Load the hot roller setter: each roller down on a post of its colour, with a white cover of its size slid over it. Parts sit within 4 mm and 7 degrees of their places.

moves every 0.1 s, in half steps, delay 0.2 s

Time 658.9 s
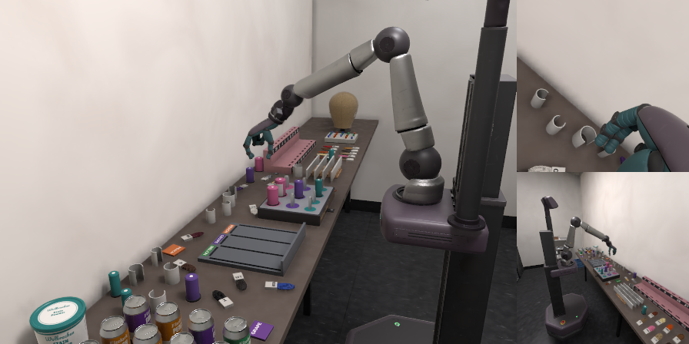C519 R497607603500600500402499522046t515517624i523577625m507577625r490541566l479539559e595515561

R442528492500446500500e464548584
R442530492500446500500
R444532492500446502500
R447536491500446502500
R449538491500446502500
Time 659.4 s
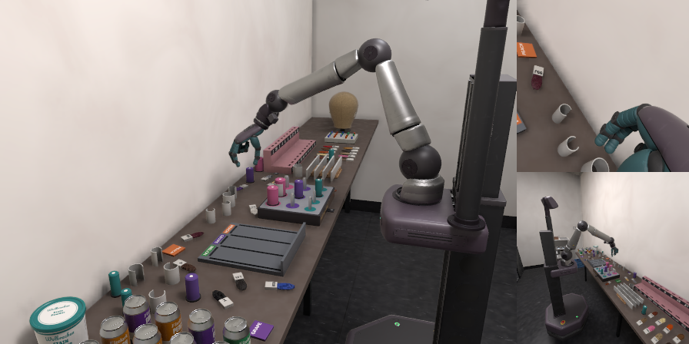C519 R486613601500600500401500486046t515517624i523577625m507577625r490541566l479539559e588523576

R451542491500446500500
R453544492500446500500
R457548493500446500500
R461552492500446500500
R465554492500446500500
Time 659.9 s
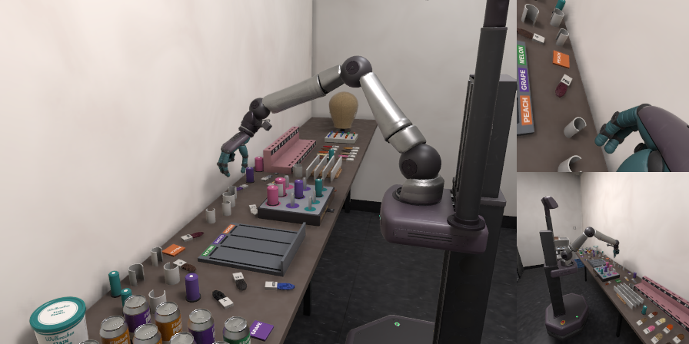C519 R475621599500600500413500451046t515517624i523577625m507577625r490541566l479539559e577536589

R469556493500446500500
R474560496500446500500
R478562495500448500500
R486560497500450500500
R491554496500454500500
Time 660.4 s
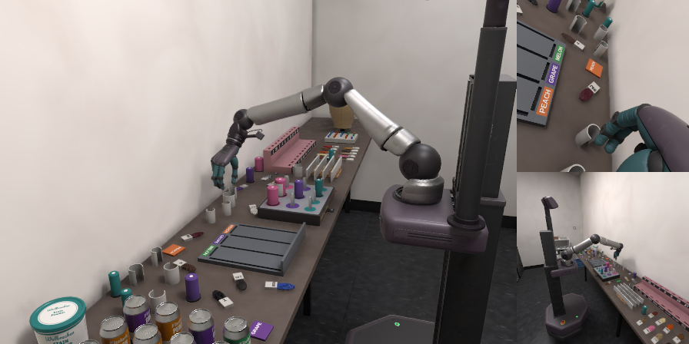C519 R469632598500600500436500423046t515517624i523577625m507577625r490541566l479539559e565553596

R497544497500464500500
R498534498500472500500
hold
hold
hold
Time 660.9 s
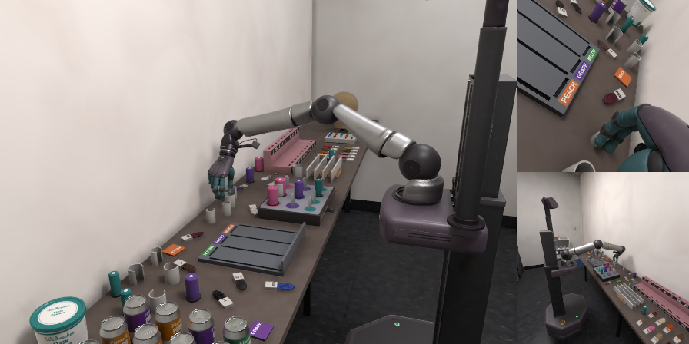C519 R467641598500600500459500409046t515517624i523577625m507577625r490541566l479539559e556567597

hold
hold
R502520500
R500538502500498500500t500505500i500495500m500495500
R500550502
R500548500t500505500i500495500
